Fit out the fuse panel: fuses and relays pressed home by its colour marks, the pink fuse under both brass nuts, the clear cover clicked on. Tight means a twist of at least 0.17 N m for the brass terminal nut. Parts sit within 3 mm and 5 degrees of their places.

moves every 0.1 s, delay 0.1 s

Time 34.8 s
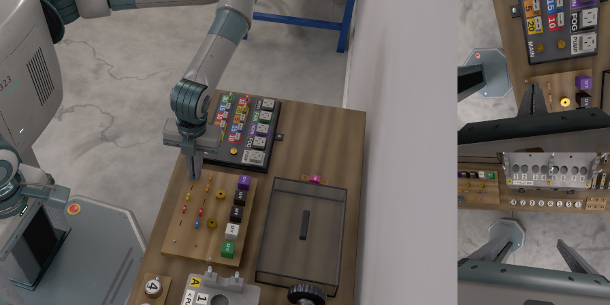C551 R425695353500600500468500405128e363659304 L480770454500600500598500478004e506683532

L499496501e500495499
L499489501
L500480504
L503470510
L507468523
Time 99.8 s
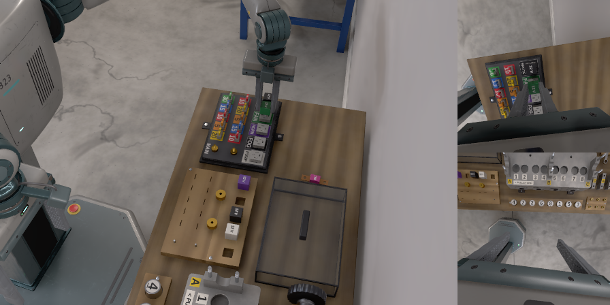C551 R425695353500600500468500405128e363658304 L526762503500600500598500479027e490679579

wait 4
L499499500
hold
hold
L500501500
L500504501
L500506501
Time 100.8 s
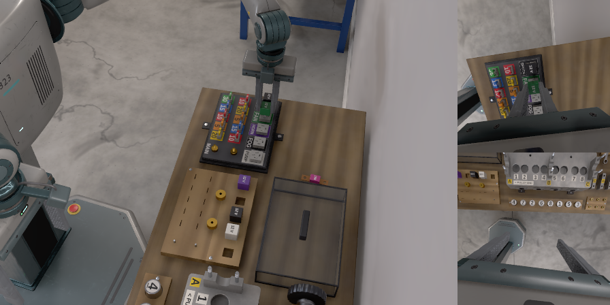C551 R425695353500600500468500405128e363658304 L526762503500600500598500479027e490679579

L499508501
L499508501
L499509501
L499510501
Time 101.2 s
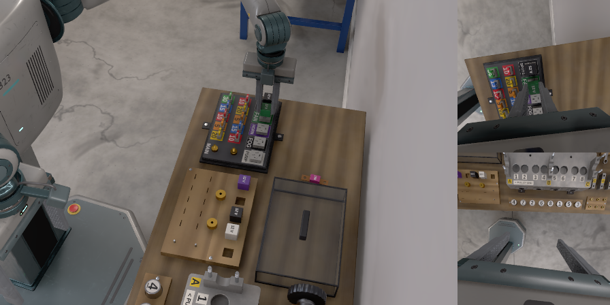C551 R425695353500600500468500405128e363658304 L527763503500600500598500479027e490680579

hold
hold
L499514501
L499518501
L499523501
